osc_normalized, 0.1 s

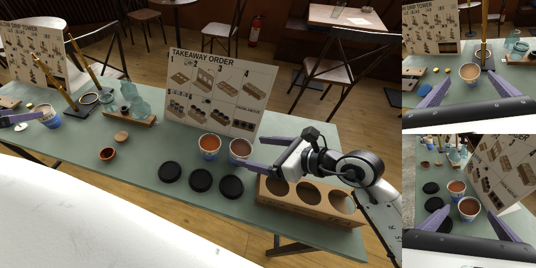R 476 -10 116, 31 71 -63, 92 -40 -1, 113. L 300 823 124, 77 25 -58, 31 -95 0, 110. Base. Head 23 52. Camera 139 29 576, 57 24 -78, 39 -92 0

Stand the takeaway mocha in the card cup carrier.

[0.027, 0.062, -0.057, 0.000, 0.000, 0.000, -0.76, 0.000, 0.000, 0.000, 0.000, 0.000, 0.000, -0.72, 0.000, 0.000, 0.000, 0.000, 0.000]
